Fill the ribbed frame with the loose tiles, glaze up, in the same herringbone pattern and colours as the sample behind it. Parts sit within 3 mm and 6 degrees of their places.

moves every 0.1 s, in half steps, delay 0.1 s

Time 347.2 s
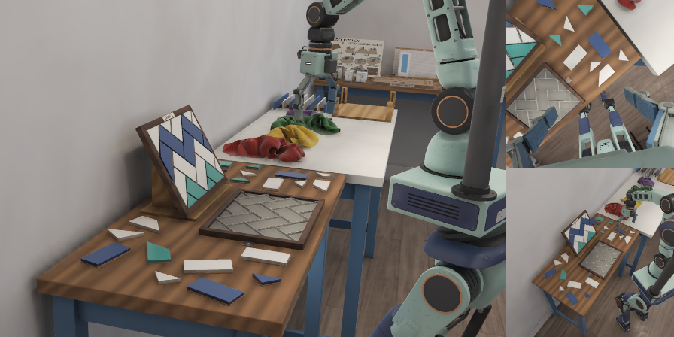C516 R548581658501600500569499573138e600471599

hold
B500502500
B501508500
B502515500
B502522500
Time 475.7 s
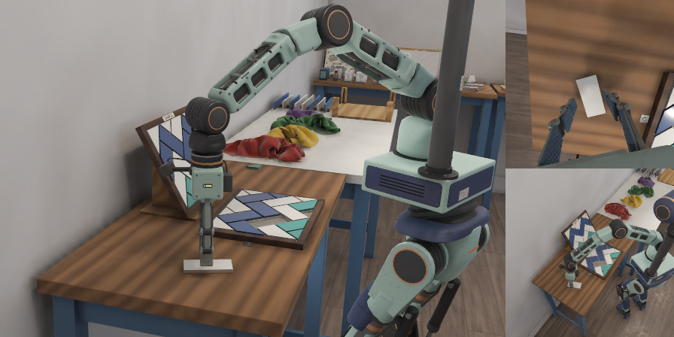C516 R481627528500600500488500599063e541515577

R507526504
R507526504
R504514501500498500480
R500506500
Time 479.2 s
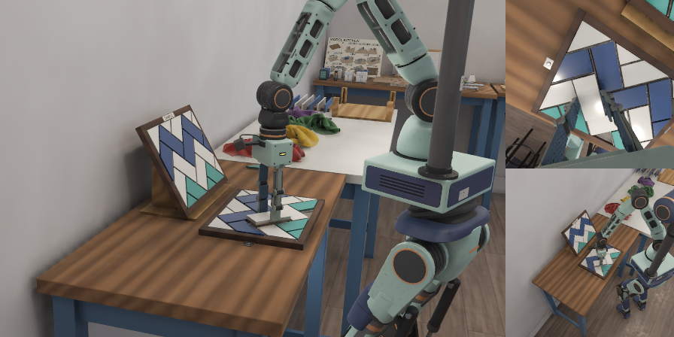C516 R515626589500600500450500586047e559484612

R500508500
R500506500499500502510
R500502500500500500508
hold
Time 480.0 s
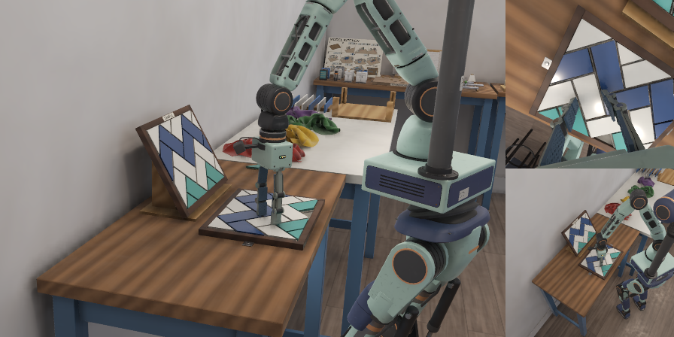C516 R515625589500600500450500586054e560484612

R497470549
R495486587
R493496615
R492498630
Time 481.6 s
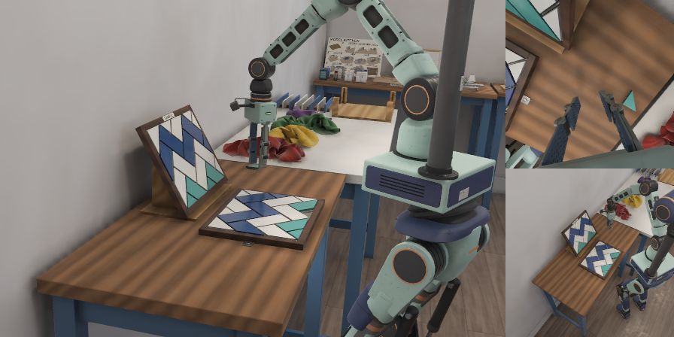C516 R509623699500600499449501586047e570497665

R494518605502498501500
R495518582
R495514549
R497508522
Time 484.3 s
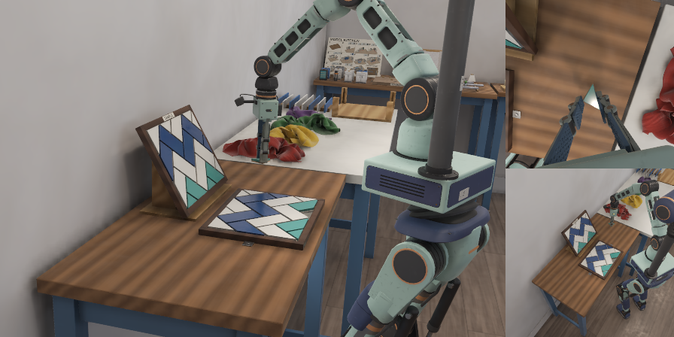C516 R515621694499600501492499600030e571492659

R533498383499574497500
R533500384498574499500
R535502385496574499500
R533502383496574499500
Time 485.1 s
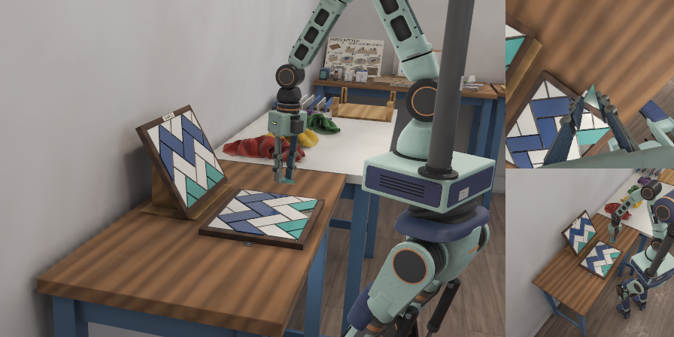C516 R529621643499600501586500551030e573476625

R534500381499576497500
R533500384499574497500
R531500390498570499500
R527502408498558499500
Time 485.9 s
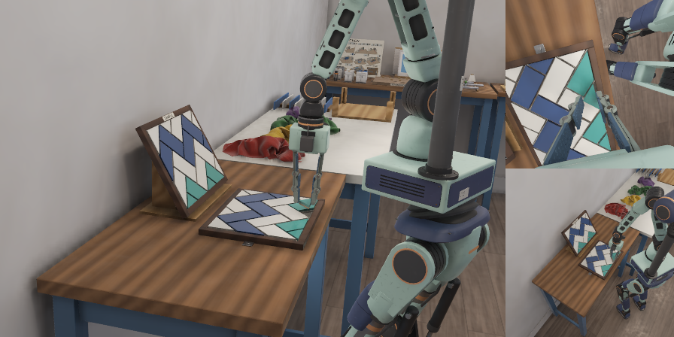C516 R540623607500600500597500475030e578474605

R500510500
R500506500
R500504500
R500502500
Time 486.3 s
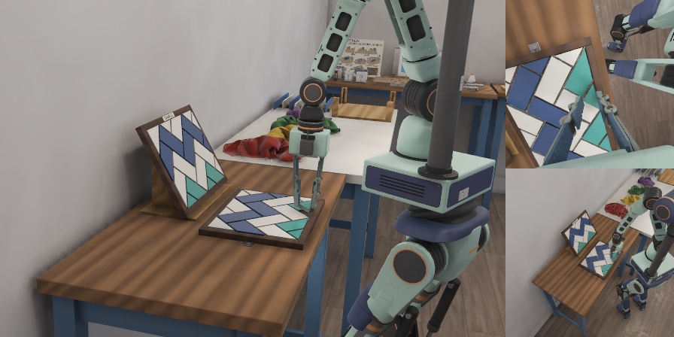C516 R540625607500600500597500475030e576474605

hold
hold
R502504501
R503510499502502501500
R503512499
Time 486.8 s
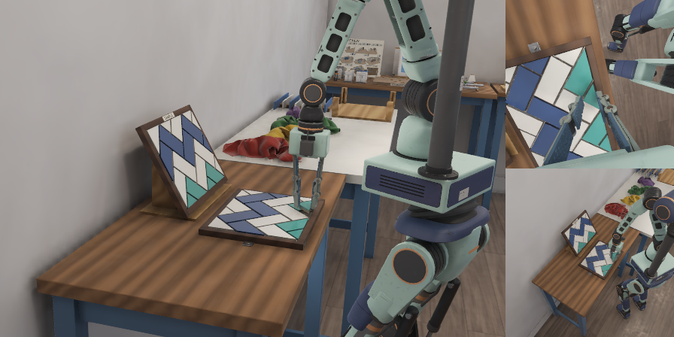C516 R540625607500600500597500475030e575475604

R500512500500500500500
R500508500
R500504500500500500510
R500502500500500500509
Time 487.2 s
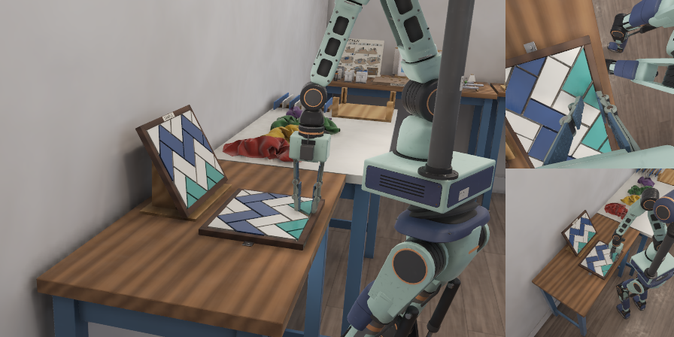C516 R540628607500600500597500474031e573476604

hold
hold
R500496500
R499480497
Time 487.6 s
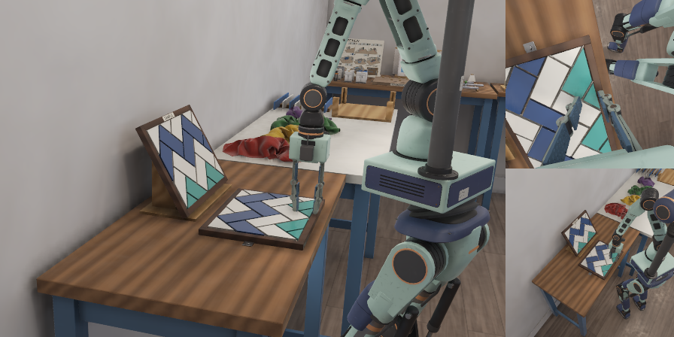C516 R540628607500600500597500474040e573476604

R491462495500500500540
R472454483500500500540
R451452470500500500540
R435444460500500500540
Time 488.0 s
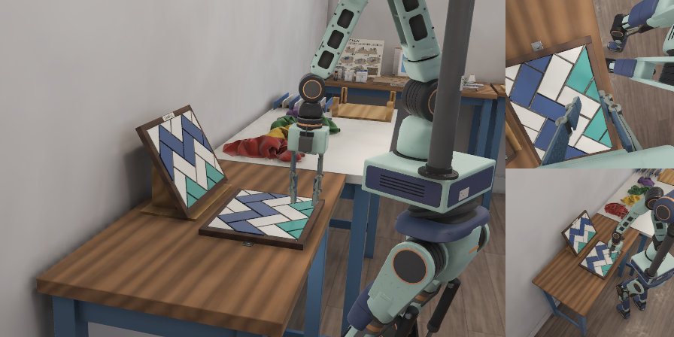C516 R536620604500600500597500474052e580473603

R429436454500500500540
R425436453500500500540
R426438455500500500540
R438448463500500500538
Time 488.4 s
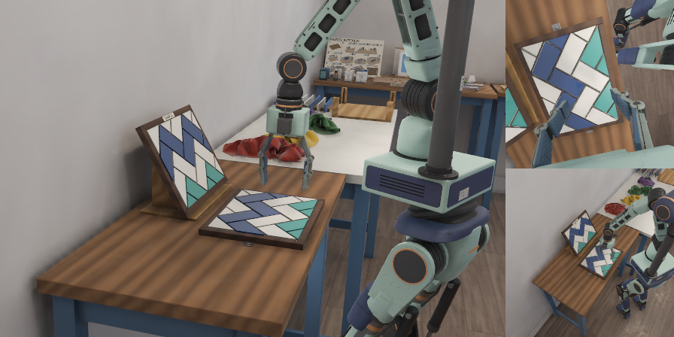C516 R518604593500600501597500474114e581473600

R455462471
R472476483
R486490491
hold
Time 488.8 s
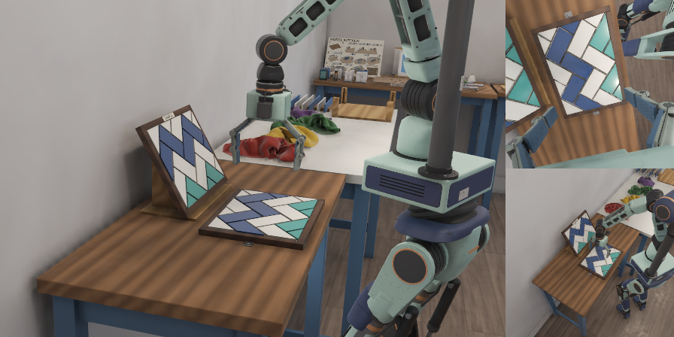C516 R511598589500600501597500474138e579474599

hold
R500500500
hold
hold
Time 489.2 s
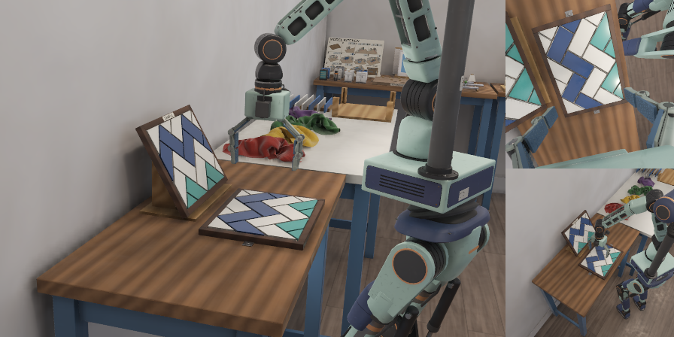C516 R511598589500600501597500474138e579474599

hold
hold
hold
hold
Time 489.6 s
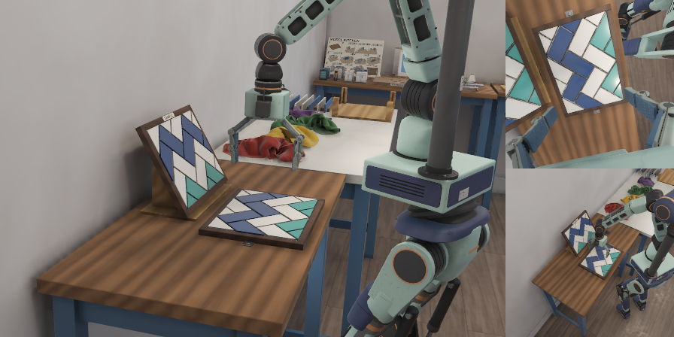C516 R511598589500600500597500474138e579474599

hold
hold
hold
hold
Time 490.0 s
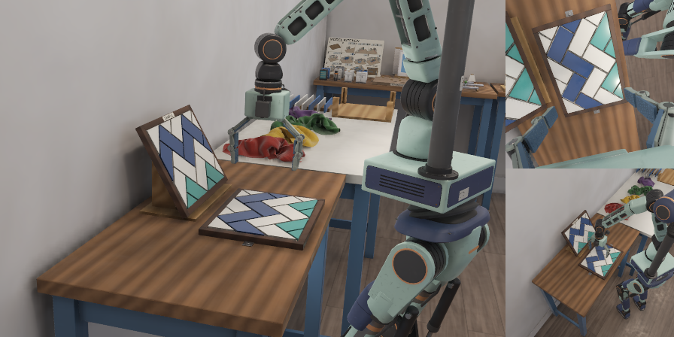C516 R511598589500600500597500474138e579474599

done
